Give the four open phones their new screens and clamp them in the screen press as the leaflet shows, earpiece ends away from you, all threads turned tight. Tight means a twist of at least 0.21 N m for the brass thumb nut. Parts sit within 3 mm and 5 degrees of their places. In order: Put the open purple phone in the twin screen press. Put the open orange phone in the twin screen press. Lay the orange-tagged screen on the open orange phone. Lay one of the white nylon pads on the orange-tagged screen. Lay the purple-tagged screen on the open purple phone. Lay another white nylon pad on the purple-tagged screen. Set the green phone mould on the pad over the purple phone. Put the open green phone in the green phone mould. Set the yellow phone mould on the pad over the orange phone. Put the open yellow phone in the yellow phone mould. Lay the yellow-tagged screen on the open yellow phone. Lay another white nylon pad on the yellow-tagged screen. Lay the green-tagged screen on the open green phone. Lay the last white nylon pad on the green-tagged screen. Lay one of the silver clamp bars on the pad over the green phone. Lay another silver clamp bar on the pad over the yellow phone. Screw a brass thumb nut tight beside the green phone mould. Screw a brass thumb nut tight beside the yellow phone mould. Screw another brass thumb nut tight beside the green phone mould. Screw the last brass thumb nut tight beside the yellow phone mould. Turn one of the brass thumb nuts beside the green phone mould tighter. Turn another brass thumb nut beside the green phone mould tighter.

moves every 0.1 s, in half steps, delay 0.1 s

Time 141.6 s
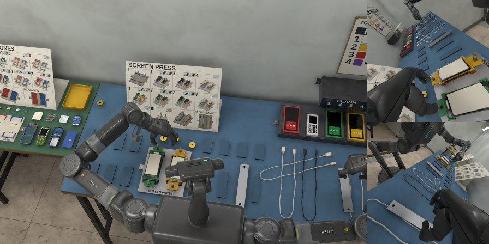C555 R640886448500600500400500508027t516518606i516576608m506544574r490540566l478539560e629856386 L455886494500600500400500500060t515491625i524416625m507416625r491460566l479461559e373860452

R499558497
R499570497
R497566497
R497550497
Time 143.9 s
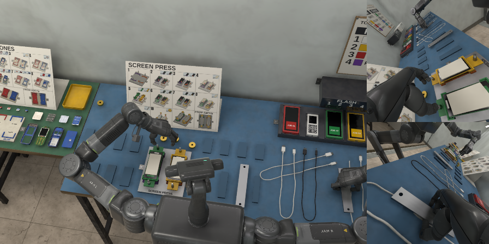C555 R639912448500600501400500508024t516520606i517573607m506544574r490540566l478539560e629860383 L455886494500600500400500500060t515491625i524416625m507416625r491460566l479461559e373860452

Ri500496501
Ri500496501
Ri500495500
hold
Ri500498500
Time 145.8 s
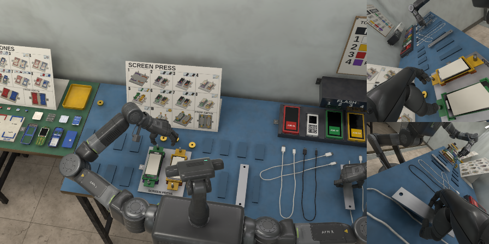C555 R639904448500600500400500508019t517522607i517568608m506544564r490541558l479541552e629859383 L455886494500600500400500500060t515491625i524416625m507416625r491460566l479461559e373860452

Rr499501499
hold
R496484499 L485498500
R494462498r500502499 L463498503
R474444502 L434498511
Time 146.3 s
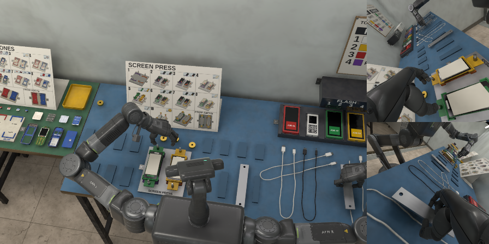C555 R639904448500600500400500508020t517522607i517568608m506545563r490542557l478542551e629859383 L455886494500600500400500500060t515491625i524416625m507416625r491460566l479461559e373860451

R439440506 L407500515
R407452511498502499500 L388500517
R389472514 L381500520
R382490516 L381498520
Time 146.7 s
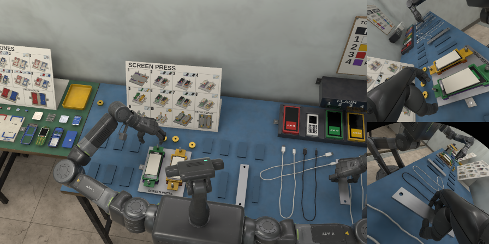C555 R630894449500600500400500508020t517522607i517568608m506545563r490543556l478542551e629857381 L440886497500600500400500500060t515491625i524416625m507416625r491460566l479461559e368860444

R380498517 L385498521
R378498516501502503500 L397498516
R380498517 L418500514
R378498516e501500517 L445500508
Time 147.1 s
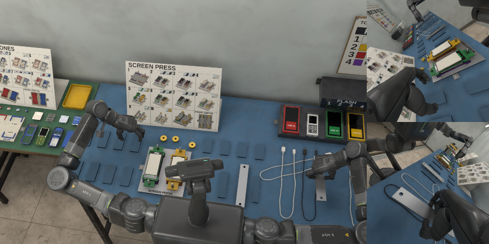C555 R608893452501600499400501509020t517522607i517568608m506545563r490543556l478542551e629857379 L418886501501600500400501500060t515491625i524416625m507416625r491460566l479461559e364859437

R380498517499502502500e500502527 L474498504
R380498517e499502535
R380500517e498506547
R379500519501502503500
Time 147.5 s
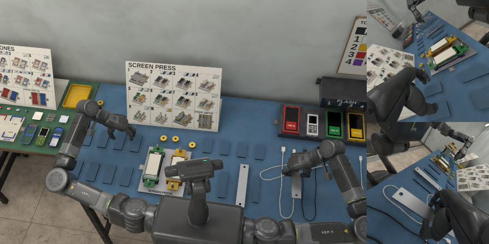C555 R585893455500600499401501510020t517522607i517568608m506545563r490543556l478542551e629857384 L411886502501600500400501500060t515491625i524416625m507416625r491460566l479461559e364859436

R379498519
R381496518501502503500
R380498515
R380498515499502502500e477504587
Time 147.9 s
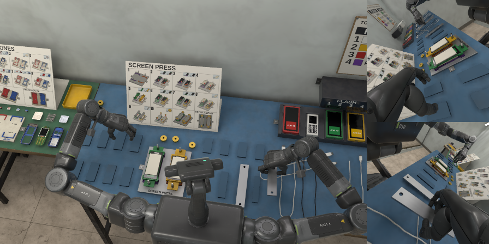C555 R562893459500600499401500511020t517522607i517568608m506545563r490543556l478542551e627859397 L411886502500600500400500500060t515491625i524416625m507416625r491460566l479461559e364859436

R380498517e471500594
R381498518
R380498517501502503500
R380498515
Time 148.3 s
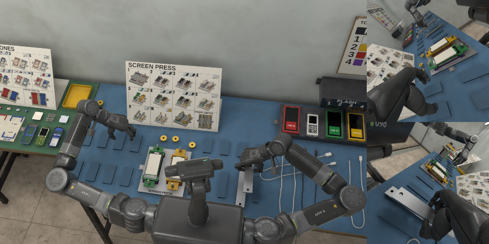C555 R539893462499600499401500512020t517522607i517568608m506545563r490543556l478542551e622860415 L411886502500600500400500500060t515491625i524416625m507416625r491460566l479461559e364859436

R382496516t498502498i501493497
R380496515e429490595
R382498516502502501500
R382498516
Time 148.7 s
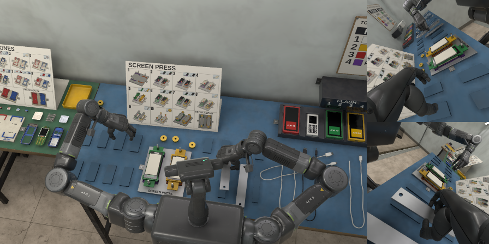C555 R519893465499600499401499513020t516522607i517568608m506545563r490543556l478542551e610860434 L411886502500600500400500500060t515491625i524416625m507416625r491460566l479461559e364859436

R382498516501502503500
R384498516499502502500
R384498516e400486565
R382496516502502501500
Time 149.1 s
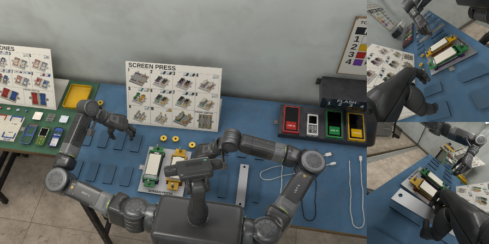C555 R493893469498600498401499514020t515522607i517568608m506545563r490543556l478542551e593859449 L410886502500600500400500500060t515491625i524416625m507416625r491460566l479461559e364859436

R381496518
R381496518501502503500
R383498518
R386498517501502503500e385490525
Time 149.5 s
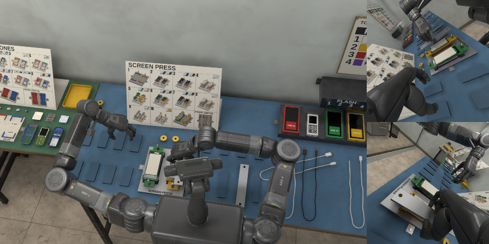C555 R473893472498600499401499515020t515522607i517568608m506545563r490543556l478542551e572856459 L410886502500600500400500500060t515491625i524416625m507416625r491460566l479461559e364859436

R386498515e386474517
R402502513e401466509
R425508512e422478503
R455508509e449496501
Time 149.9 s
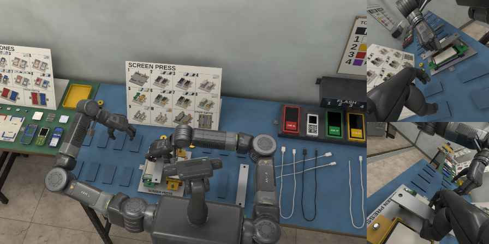C555 R449894475498600498401498515020t515522607i517568608m506545563r490543556l478542551e551852463 L410886502500600500400500500060t515491625i524416625m507416625r491460566l479461559e364859436

R482502505
hold
R503496499
hold
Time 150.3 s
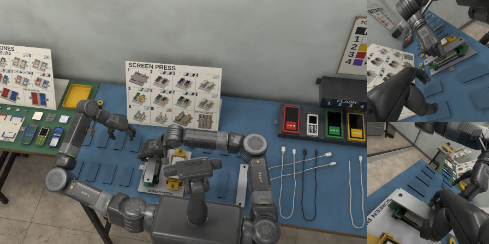C555 R442895476497600498401498516020t515522607i517568608m506545563r490543556l478542551e545852463 L411886502500600500400500500060t515491625i524416625m507416625r491460566l479461559e364859436

hold
hold
R504498499
hold
hold
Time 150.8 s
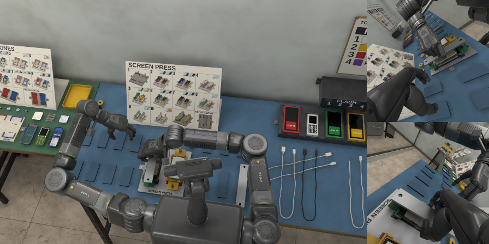C555 R442895476497600499401498516020t515522607i517568608m506545563r490543556l478542551e545852463 L411886502500600500400500500060t515491625i524416625m507416625r491460566l479461559e364859436

hold
R503498499501506503500
R504496499503512503500t501503498
R504496499503510503500
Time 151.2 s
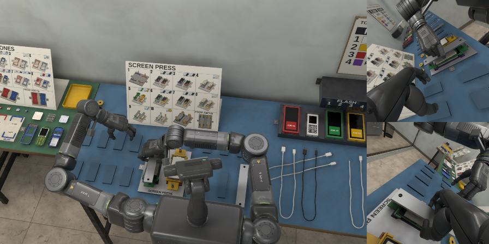C555 R443896477497600499402497518020t515522607i517568608m506545563r490543556l478542551e546852463 L410886502500600500400500500060t515491625i524416625m507416625r491460566l479461559e364859436

hold
hold
R503498499501504503500
R503496499501506503500
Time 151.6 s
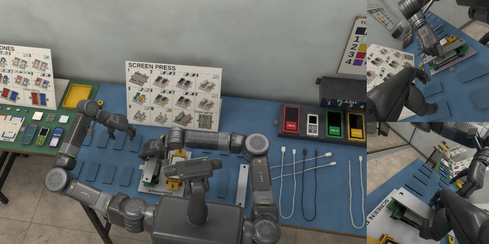C555 R443895477496600500402496521020t517522607i517568608m506545563r490543556l478542551e547851463 L411886502500600500400500500060t515491625i524416625m507416625r491460566l479461559e364859436

R503498497501506503500
R503500497
R503508499
R501512498
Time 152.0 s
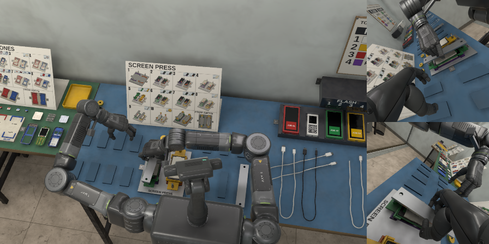C555 R443896477494600501403494524020t517522607i517568608m506545563r490543556l478542551e548851463 L411886502500600500400500500060t515491625i524416625m507416625r491460566l479461559e364859436

R501510498
hold
Rt498502500
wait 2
R503498497503496499500
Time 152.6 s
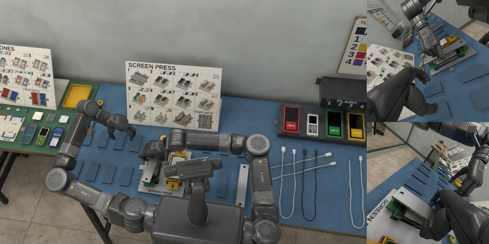C555 R443897477494600501403494524019t516522606i517568608m506545563r490543556l478542551e548852463 L411886502500600500400500500060t515491625i524416625m507416625r491460566l479461559e364859436

R505494497505492497500
R505488497
R505484497
hold
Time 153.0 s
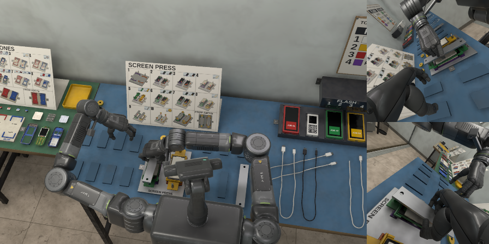C555 R443897477495600503402494521019t516522607i517568608m506545563r490543556l478542551e548852463 L410886502500600500400500500060t515491625i524416625m507416625r491460566l479461559e364859436

R501490498
hold
R501496498
hold
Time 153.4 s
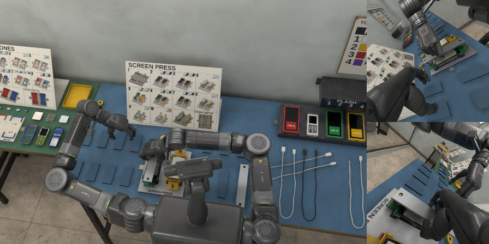C555 R443895477495600503402494521020t515522607i517568608m506545563r490543556l478542551e548851463 L411886502500600500400500500060t515491625i524416625m507416625r491460566l479461559e364859436

hold
R499498497498496499500
R497498497494494500500
hold
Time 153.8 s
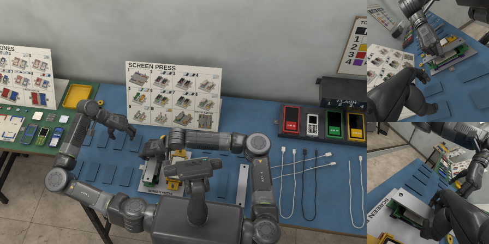C555 R443895477495600503402495520020t515522607i517568608m506545563r490543556l478542551e548851463 L411886502500600500400500500060t515491625i524416625m507416625r491460566l479461559e364859436

R499498496
hold
hold
hold
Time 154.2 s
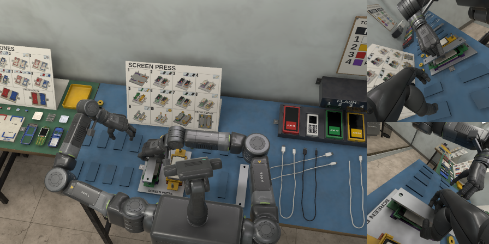C555 R443895477495600500402495518020t515522607i517568608m506545563r490543556l478542551e547852463 L411886502500600500400500500060t515491625i524416625m507416625r491460566l479461559e364859436

R503500497
R503504497
R501508496
R499508497
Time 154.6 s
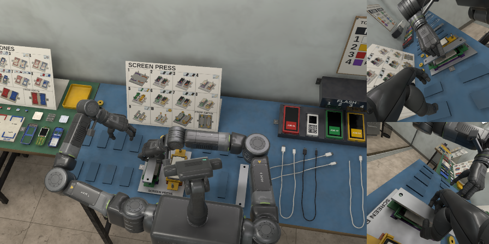C555 R443896477495600500402495518020t515522607i517568608m506545563r490543556l478542551e547853463 L411886502500600500400500500060t515491625i524416625m507416625r491460566l479461559e364859436

R501504496
R504502495
hold
R505502497502500501500t500502498
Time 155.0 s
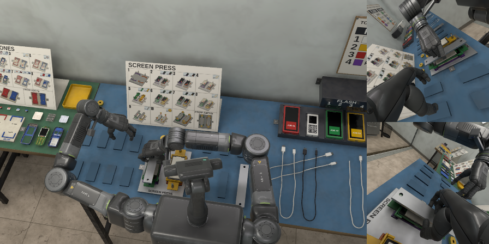C555 R443897477495600500402495518020t515522607i517568608m506545563r490543556l478542551e547853463 L411886502500600500400500500060t515491625i524416625m507416625r491460566l479461559e364859436

R503500499
R502500501
R500500500
R501498498
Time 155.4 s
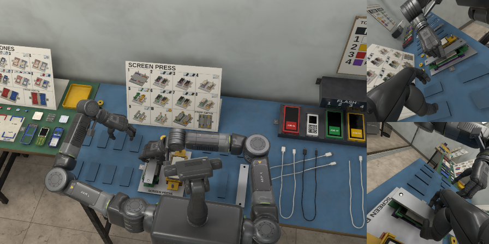C555 R443898477495600501402495518020t515522607i517568608m506545563r490543556l478542551e547854463 L411886502500600500400500500060t515491625i524416625m507416625r491460566l479461559e364859436

R501498496e494492500
hold
hold
hold
